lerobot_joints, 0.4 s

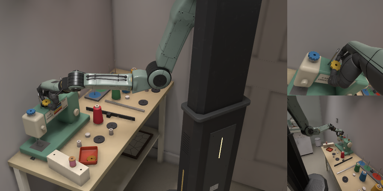R joints -67 12 83 -42 -55 62, 421 539 243, 26 23 -94, 90 31 32, 19, tips 22 30 129, 23 82 130, 8 54 76, -14 52 67. Torso joints 841. Base. Camera -918 764 1102, 74 -41 -54, -48 -88 0
{"j1.pos": -67.4, "j2.pos": 12.2, "j3.pos": 82.7, "j4.pos": -42.0, "j5.pos": -54.9, "j6.pos": 62.2, "grip.pos": 16, "thumb_x.pos": 22.4, "thumb_y.pos": 30.2, "thumb_z.pos": 128.6, "index_x.pos": 22.8, "index_y.pos": 81.9, "index_z.pos": 130.2, "middle_x.pos": 8.0, "middle_y.pos": 54.2, "middle_z.pos": 76.2, "ring_x.pos": -13.7, "ring_y.pos": 51.9, "ring_z.pos": 67.2, "t1.pos": 841.0, "forward.pos": 0.0, "left.pos": 0.0, "turn_left.pos": 0.0}

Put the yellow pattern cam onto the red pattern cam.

{"j1.pos": -59.8, "j2.pos": 11.2, "j3.pos": 93.7, "j4.pos": -20.9, "j5.pos": -56.9, "j6.pos": 36.4, "grip.pos": 3, "thumb_x.pos": 23.0, "thumb_y.pos": 38.9, "thumb_z.pos": 125.8, "index_x.pos": 23.8, "index_y.pos": 74.2, "index_z.pos": 127.5, "middle_x.pos": 8.0, "middle_y.pos": 53.8, "middle_z.pos": 76.4, "ring_x.pos": -13.6, "ring_y.pos": 51.9, "ring_z.pos": 67.1, "t1.pos": 841.0, "forward.pos": 0.0, "left.pos": 0.0, "turn_left.pos": 0.0}
